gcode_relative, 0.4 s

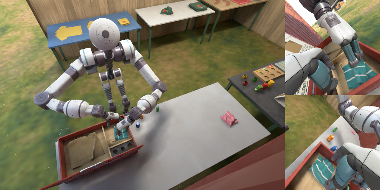R 607 -142 155, 21 -11 -97, 2 99 -11, 75, tips 21 10 153, 30 106 155, 6 106 154. L 706 -94 165, 10 -4 -99, 0 100 -4, 31, tips 21 -31 153, 30 -83 154, 6 -82 154. Base. Camera 1276 -154 1369, -57 24 -78, 38 92 0

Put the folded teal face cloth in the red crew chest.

T1 G91 G1 X7.0 Y6.6 Z-30.5 A0.2 B-0.2 C0.0 S76.0
T2 G91 G1 X-2.9 Y-13.6 Z-39.5 A0.1 B0.1 C0.0 S20.9
T2 M100 (thumb) 0.1 -2.9 0.0
T2 M100 (index) 0.0 2.5 0.0
T2 M100 (middle) 0.0 1.1 0.0
